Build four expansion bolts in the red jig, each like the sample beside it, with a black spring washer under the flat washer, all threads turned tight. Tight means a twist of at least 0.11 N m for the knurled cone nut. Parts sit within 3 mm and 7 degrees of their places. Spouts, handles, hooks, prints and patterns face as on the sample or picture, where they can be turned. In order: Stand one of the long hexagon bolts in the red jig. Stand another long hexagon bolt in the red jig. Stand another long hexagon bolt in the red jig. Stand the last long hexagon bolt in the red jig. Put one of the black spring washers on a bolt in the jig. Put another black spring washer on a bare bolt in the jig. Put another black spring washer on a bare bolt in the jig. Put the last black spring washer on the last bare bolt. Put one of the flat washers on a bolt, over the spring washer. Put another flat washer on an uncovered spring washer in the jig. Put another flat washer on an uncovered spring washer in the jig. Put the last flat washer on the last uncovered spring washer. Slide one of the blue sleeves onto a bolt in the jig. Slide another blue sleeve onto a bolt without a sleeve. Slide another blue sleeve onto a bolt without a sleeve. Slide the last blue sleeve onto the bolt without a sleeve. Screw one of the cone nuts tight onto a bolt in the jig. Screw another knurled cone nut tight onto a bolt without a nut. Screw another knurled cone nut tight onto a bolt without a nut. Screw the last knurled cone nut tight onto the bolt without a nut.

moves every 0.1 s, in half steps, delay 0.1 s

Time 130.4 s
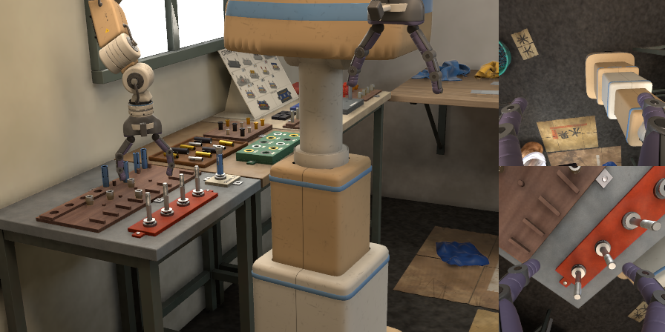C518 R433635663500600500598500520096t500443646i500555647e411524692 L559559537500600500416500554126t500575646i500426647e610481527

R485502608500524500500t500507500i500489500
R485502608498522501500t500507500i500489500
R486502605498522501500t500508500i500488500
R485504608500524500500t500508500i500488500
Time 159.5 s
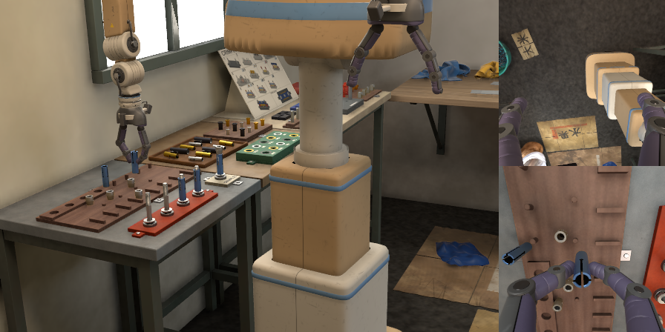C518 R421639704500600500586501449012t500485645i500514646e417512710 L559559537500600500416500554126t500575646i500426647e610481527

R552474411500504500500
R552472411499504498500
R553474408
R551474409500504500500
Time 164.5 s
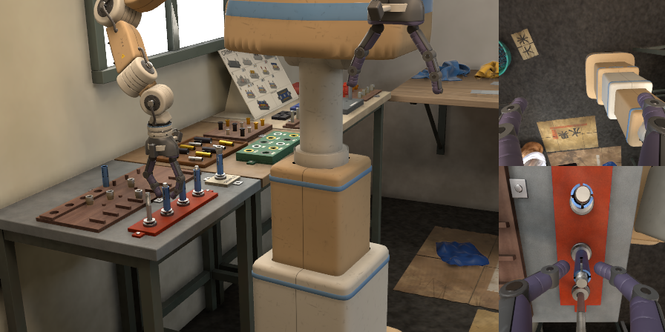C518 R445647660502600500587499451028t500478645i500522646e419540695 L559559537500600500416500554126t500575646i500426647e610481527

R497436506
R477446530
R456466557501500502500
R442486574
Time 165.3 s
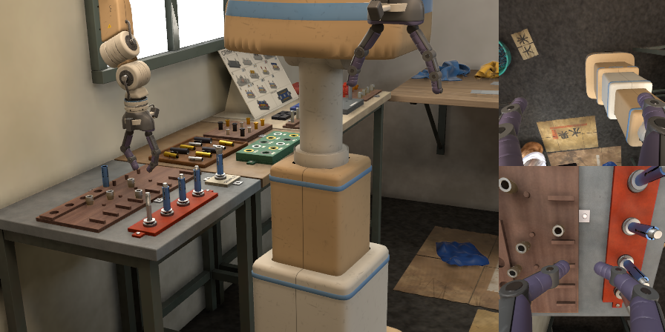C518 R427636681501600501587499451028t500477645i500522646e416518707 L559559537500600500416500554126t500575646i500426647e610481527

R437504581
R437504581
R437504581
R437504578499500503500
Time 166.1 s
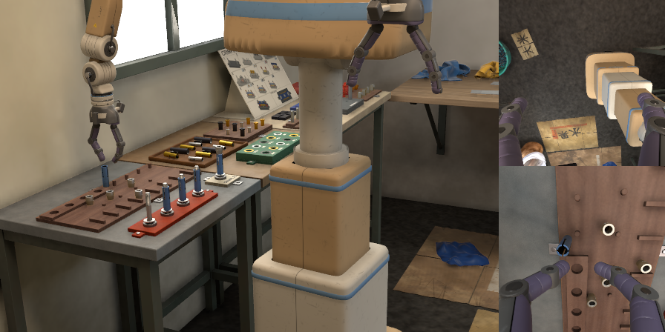C518 R399640714501600500588499452028t500477645i500522646e417515710 L559559537500600500416500554126t500575646i500426647e610481527

R488510520
R496508509
hold
hold
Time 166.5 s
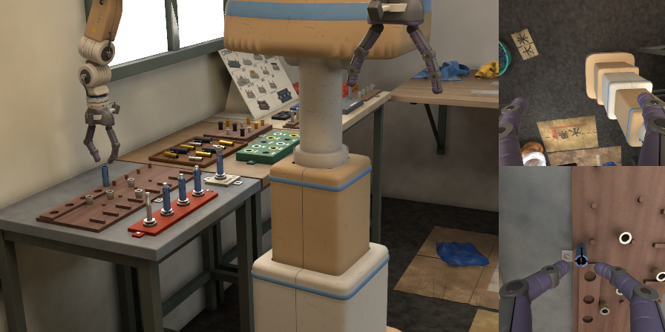C518 R395642718500600500588499452028t500477645i500522646e418519710 L559559537500600500416500554126t500575646i500426647e610481527

R503496501
hold
R503506501
R502516499
R502522499
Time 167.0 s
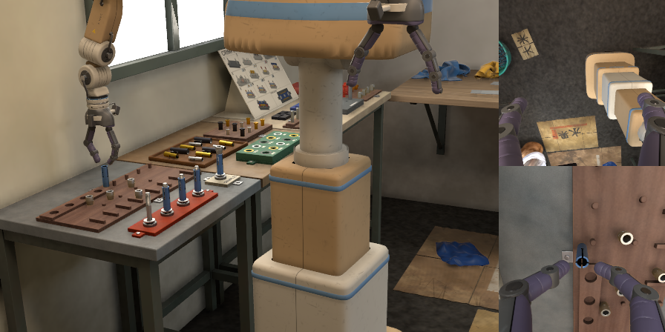C518 R395643718500600500588500452028t500477645i500522646e418520709 L559559537500600500416500554126t500575646i500426647e610481527

R503522501
R504524500
R504524500
R503522501
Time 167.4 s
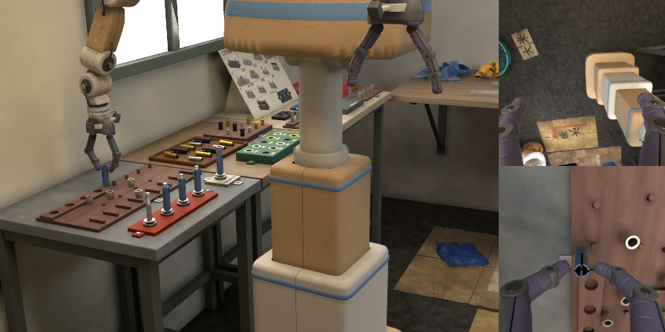C518 R395649718500600500588500452028t500477645i500522646e419526708 L559559537500600500416500554126t500575646i500426647e610481527

R501516502501500502500
R503508501
hold
hold
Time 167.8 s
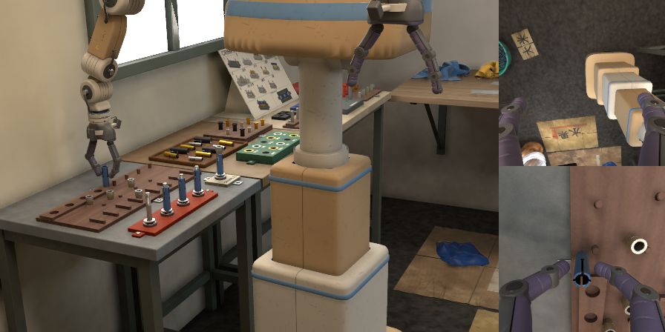C518 R395652718500600500588500452028t500477645i500522646e421531707 L559559537500600500416500554126t500575646i500426647e610481527

hold
Rt500503500i500496500
hold
Rt500504500i500496500
Rt500504500i500496500
Ri500496500
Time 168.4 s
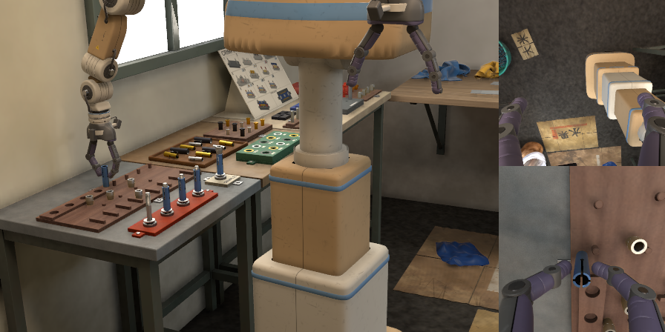C518 R395652718500600500588500452022t500481645i500519646e421531707 L559559537500600500416500554126t500575646i500426647e610481527

Rt500504500i500496500
Ri500496500
Rt500499500i500499500
Rt500503499i500494498
Rt500507497i500488495
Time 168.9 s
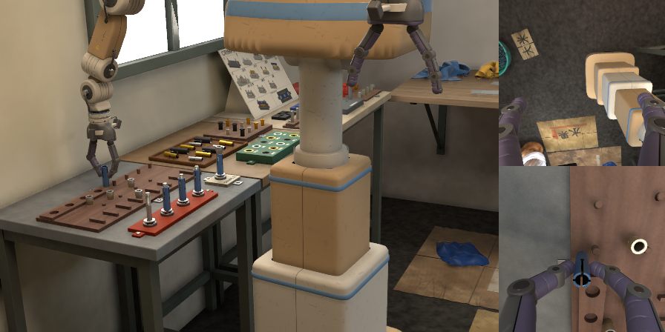C518 R395652718500600500588500452016t500483646i500515647e421531707 L559559537500600500416500554126t500575646i500426647e610481527

Rt500511496i500485494
R502490499
R502480499i500486494
R507466492t500510496
R513456482
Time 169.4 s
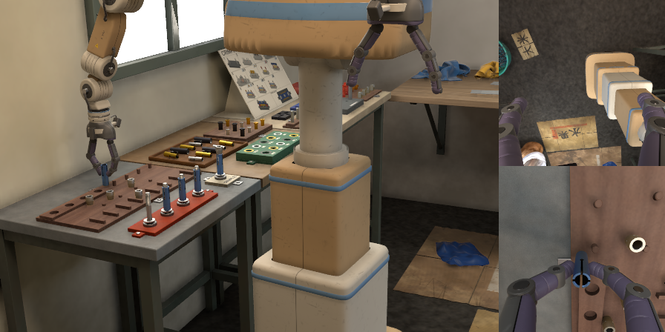C518 R395651718500600500588500452012t500485645i500514646e420529708 L559559537500600500416500554126t500575646i500426647e610481527

R527456456500498500500
R540464431500496500500
R546472417500496500500
R551474412499496498500
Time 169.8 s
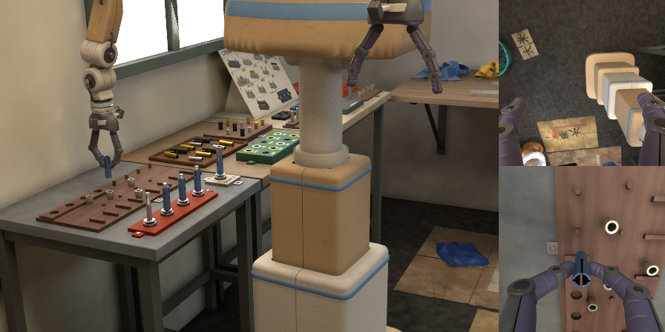C518 R401643709499600501588501453012t500485645i500514646e417518709 L559559537500600500416500554126t500575646i500426647e610481527

R551476409499496498500
R553476408499496498500
R553474408499496498500
R553474408500496500500
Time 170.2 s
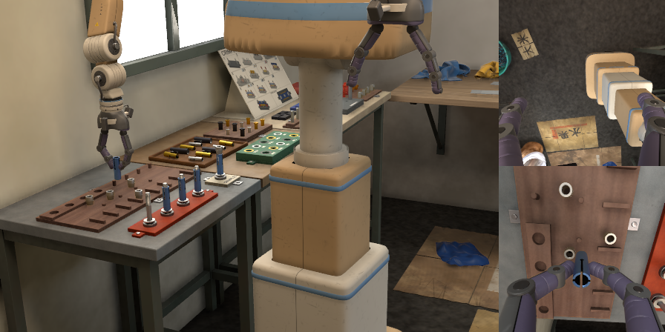C518 R411638689500600500590501456012t500485645i500514646e416515708 L559559537500600500416500554126t500575646i500426647e610481527

R551476409500496500500
R550476410499496498500e492532472
R551476409499496498500e491540462
R551476409500496500500e490546451
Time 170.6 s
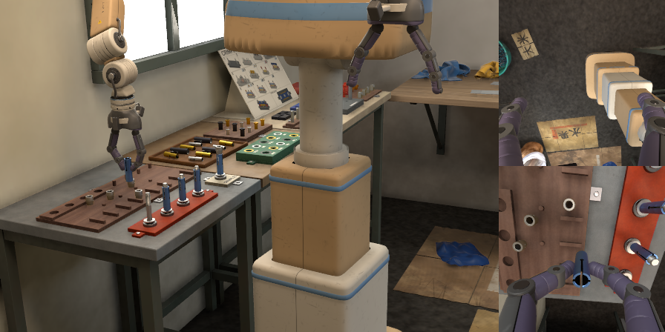C518 R422633669500600500591500459012t500485645i500514646e415519704 L559559537500600500416500554126t500575646i500426647e610481527

R548478416500496500500
R545478422500496500500
R536482440
R528488455
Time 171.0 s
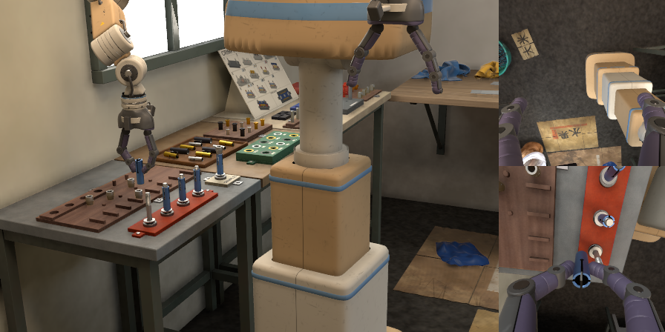C518 R433628651500600500592500462012t500485645i500514646e413529693 L559559537500600500416500554126t500575646i500426647e610481527

R517498473
R510504488
R505504497
hold
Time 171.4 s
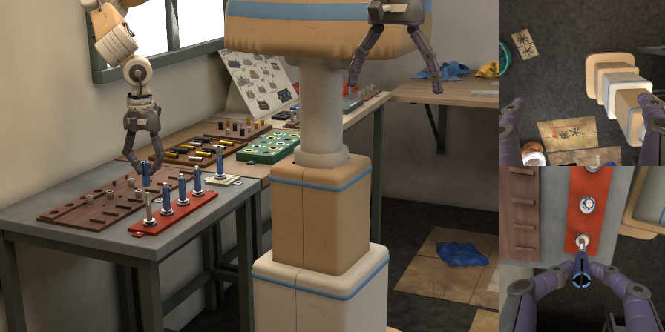C518 R436628644500600500592500462012t500485645i500514646e414534686 L560559537500600500416500554126t500575646i500426647e610481527

hold
hold
R501506502
R500512500
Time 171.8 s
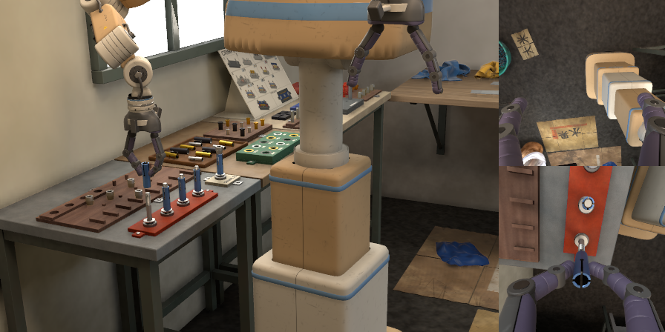C518 R437628644500600500592500462012t500485645i500514646e414535686 L560559537500600500416500554126t500575646i500426647e610481527

R501512502
R501506502
R503504501
R503504501
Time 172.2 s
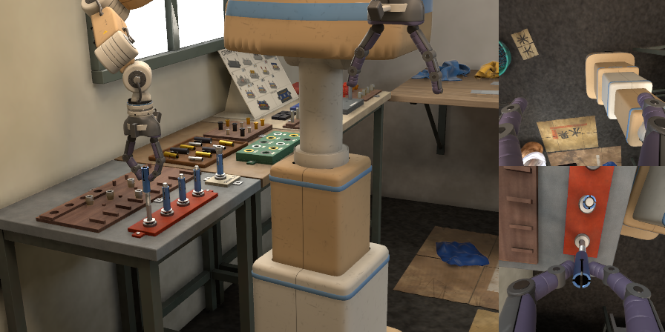C518 R436631643500600500592500462012t500485645i500514646e414536686 L559559537500600500416500554126t500575646i500426647e610481527

R504506503
R503506501
R501510502
R501518502
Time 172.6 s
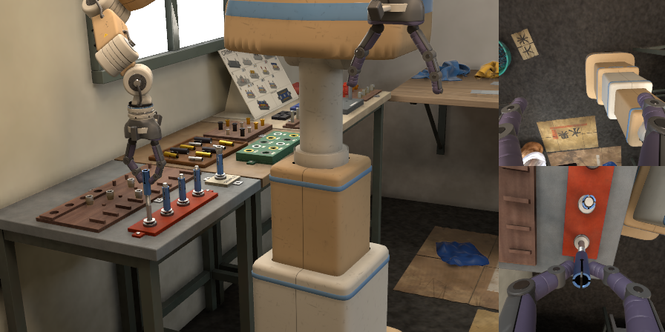C518 R436633643500600500592500462012t500485645i500514646e415537686 L559559537500600500416500554126t500575646i500426647e610481527

R501528502
R501534502
R503536501
R503536501
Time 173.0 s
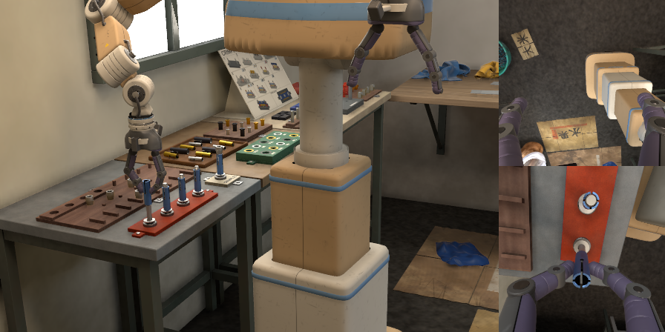C518 R436640643500600500592500462012t500485645i500514646e416540685 L559559537500600500416500554126t500575646i500426647e610481527

R501534502
R501530502
R504522503
R503512501
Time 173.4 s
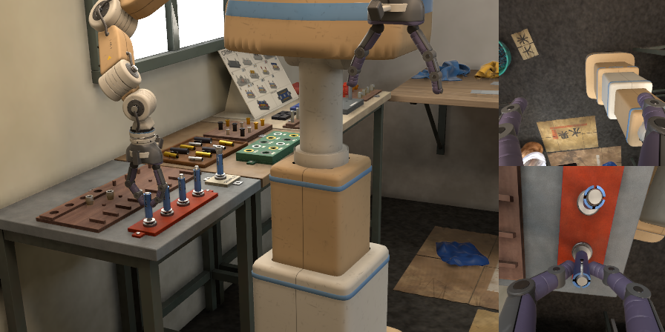C518 R436648644500600500592500462012t500485645i500514646e418544684 L559559537500600500416500554126t500575646i500426647e610481527

hold
hold
hold
hold
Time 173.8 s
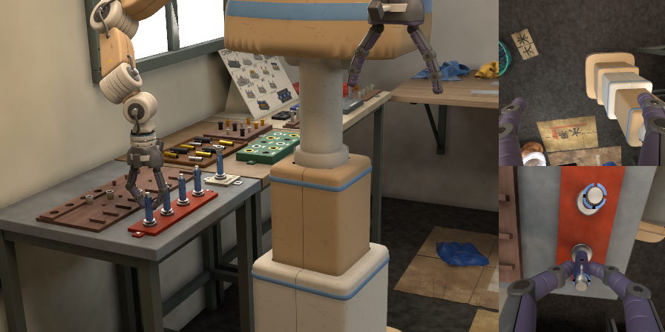C518 R436649643500600500592500462012t500485645i500514646e419545684 L560559537500600500416500554126t500575646i500426647e610481527

Rt500505498i500493497
Rt500499500i500499500
Rt500498500i500502500
R501498502t500496500i500504500
Rt500494500i500507500
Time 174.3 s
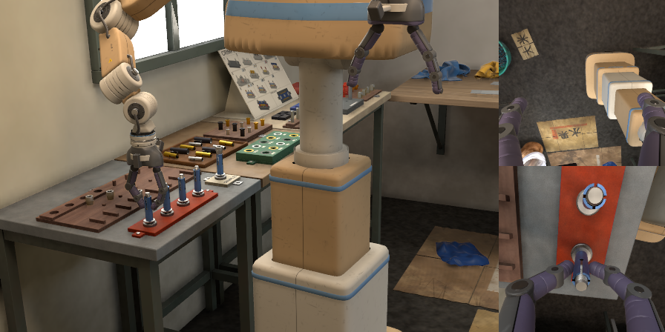C518 R436649643500600500592500462016t500483646i500515646e419545684 L560559537500600500416500554126t500575646i500426647e610481527

Rt500494500i500507500
hold
hold
R503490501
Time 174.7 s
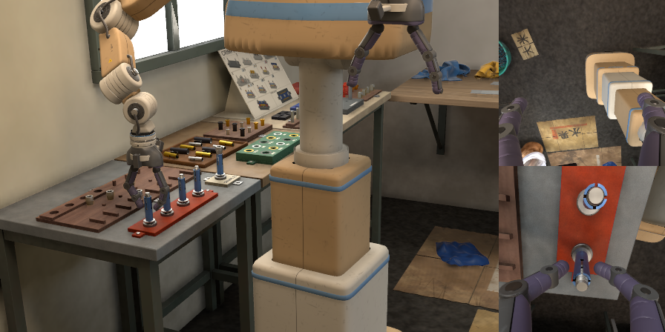C518 R436649644500600500592500462029t500477646i500522646e419545684 L559559537500600500416500554126t500575646i500426647e610481527

R503476501
R500458504500498500500
R499440507
R493446529500492500500
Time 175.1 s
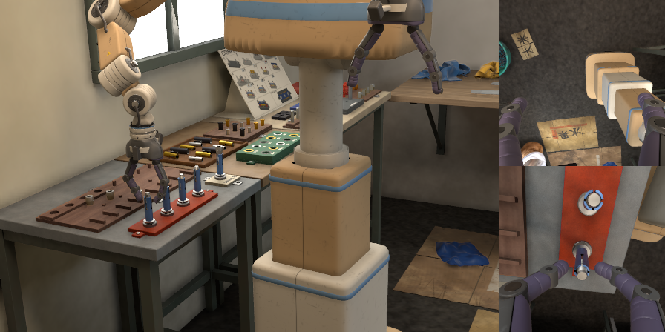C518 R436643644500600500593500463030t500476645i500523646e418542685 L559559537500600500416500554126t500575646i500426647e610481527

R482472564500482500500
R475494590500476500500
R472508596499474498500
R471514599500472500500
